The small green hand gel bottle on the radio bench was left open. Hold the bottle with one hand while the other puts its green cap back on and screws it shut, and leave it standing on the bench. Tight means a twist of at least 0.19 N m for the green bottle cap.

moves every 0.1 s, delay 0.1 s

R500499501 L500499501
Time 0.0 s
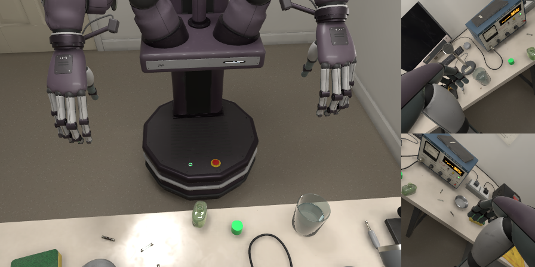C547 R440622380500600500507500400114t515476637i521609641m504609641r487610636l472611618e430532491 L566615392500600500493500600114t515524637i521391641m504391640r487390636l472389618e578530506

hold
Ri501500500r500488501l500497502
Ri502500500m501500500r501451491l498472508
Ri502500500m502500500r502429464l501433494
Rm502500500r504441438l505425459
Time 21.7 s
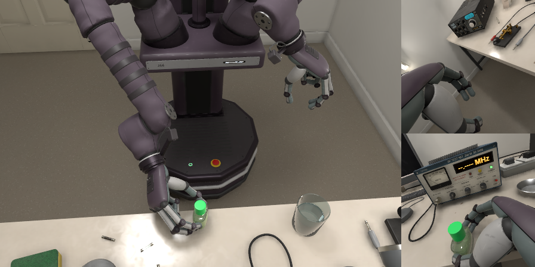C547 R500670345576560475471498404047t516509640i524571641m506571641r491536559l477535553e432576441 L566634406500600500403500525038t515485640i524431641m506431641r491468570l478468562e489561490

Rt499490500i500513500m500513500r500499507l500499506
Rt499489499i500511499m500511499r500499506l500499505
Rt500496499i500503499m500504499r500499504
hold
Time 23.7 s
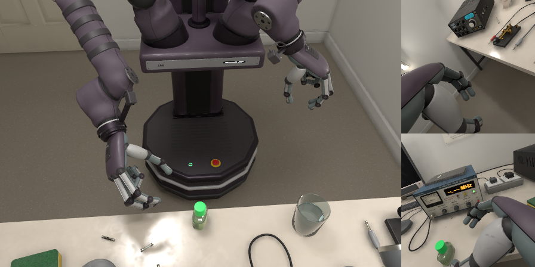C547 R479649352576559475471498404069t515500639i524584641m506585640r491532570l478532562e416561457 L566634406500600500403500525038t515485640i524431641m506431641r491468570l478468562e489561490

hold
hold
hold
hold
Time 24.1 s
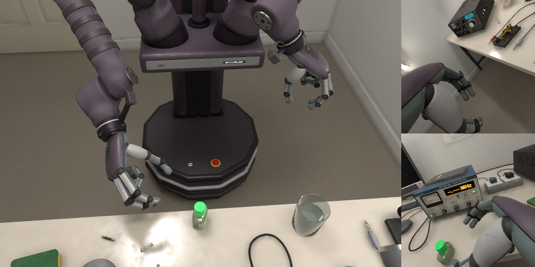C547 R479649352576559475471498404069t515500639i524584641m506585640r491532570l478532562e416561457 L566634406500600500403500525038t515485640i524431641m506431641r491468570l478468562e489561490

hold
hold
hold
hold
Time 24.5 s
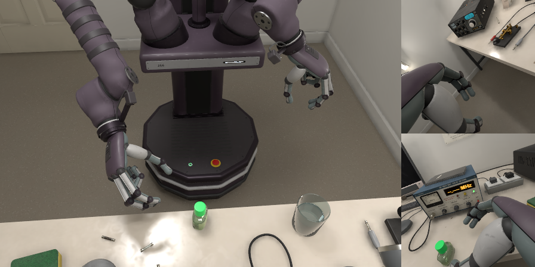C547 R479649352576559475471498404069t515500639i524584641m506585640r491532570l478532562e416561457 L566634406500600500403500525038t515485640i524431641m506431641r491468570l478468562e489561490

hold
hold
hold
hold
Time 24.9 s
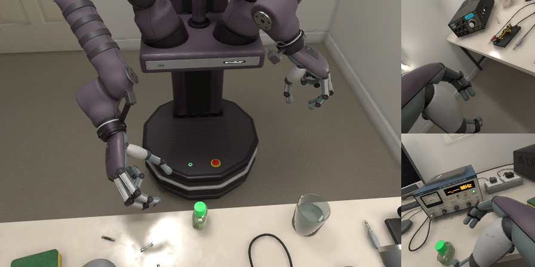C547 R479649352576559475471498404069t515500639i524584641m506585640r491532570l478532562e416561457 L566634406500600500403500525038t515485640i524431641m506431641r491468570l478468562e489561490

hold
hold
hold
hold
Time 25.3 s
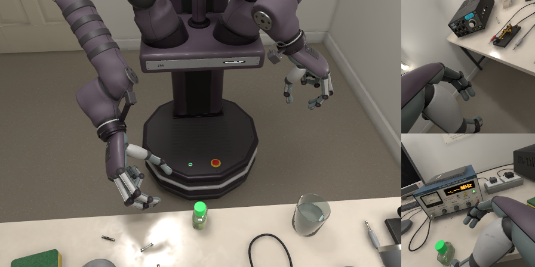C547 R479649352576559475471498404069t515500639i524584641m506585640r491532570l478532562e416561457 L566634406500600500403500525038t515485640i524431641m506431641r491468570l478468562e489561490

done
